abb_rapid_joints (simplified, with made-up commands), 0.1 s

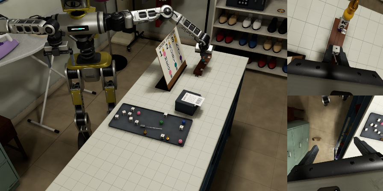R joints 118 29 -95 110 -64 90 -100, 357 -69 332, 0 0 -100, 0 100 0, 110. L joints 80 107 -130 52 -85 58 104, -40 786 70, -43 20 -88, 42 91 0, 18. Torso joints 473. Base. Camera 1580 311 1113, -77 2 -64, 6 100 -4
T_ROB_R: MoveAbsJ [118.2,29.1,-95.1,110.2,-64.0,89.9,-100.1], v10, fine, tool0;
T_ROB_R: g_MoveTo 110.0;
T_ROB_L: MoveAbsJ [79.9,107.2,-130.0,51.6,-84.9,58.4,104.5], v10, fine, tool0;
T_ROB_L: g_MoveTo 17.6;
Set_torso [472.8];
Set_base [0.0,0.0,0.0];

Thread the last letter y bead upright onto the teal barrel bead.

T_ROB_L: MoveAbsJ [78.9,107.6,-128.5,52.3,-85.7,58.7,105.0], v60, fine, tool0;
T_ROB_L: g_MoveTo 11.3;
